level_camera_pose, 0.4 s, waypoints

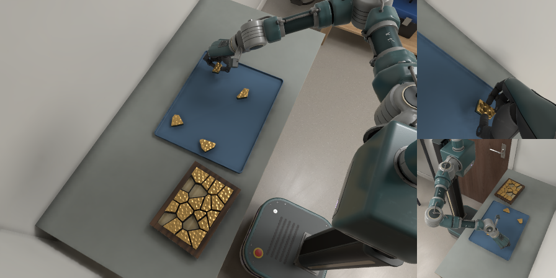R 37 865 682, 0 100 0, -90 0 43, 9, tips 18 29 107, 18 63 108, 6 43 64, -10 41 58, -21 41 52. Base. Camera 1759, 0 91 42, 100 0 0
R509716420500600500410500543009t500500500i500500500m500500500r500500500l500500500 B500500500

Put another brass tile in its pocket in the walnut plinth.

R504711396500600500411500546000t501510495i502489495m500501499r500501498
